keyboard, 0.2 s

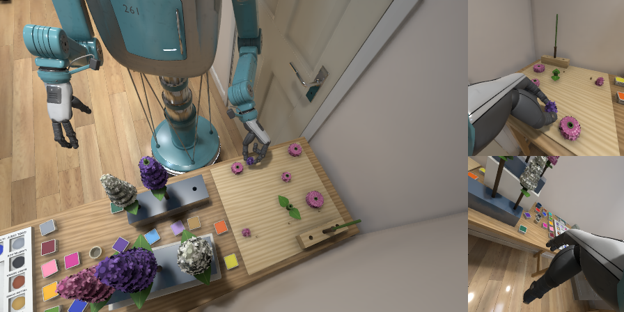R -387 590 364, 0 100 0, -7 0 -100, 96, tips 15 -12 123, 21 106 124, 4 106 125. L 129 702 339, -22 77 -60, -94 0 34, 9, tips 15 -29 124, 15 -62 125, 7 -44 67. Base. Camera 761, 9 89 44, 100 -10 0

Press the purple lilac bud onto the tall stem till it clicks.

L> a18 r37 s12 e2 x9 middle 0 0 -1
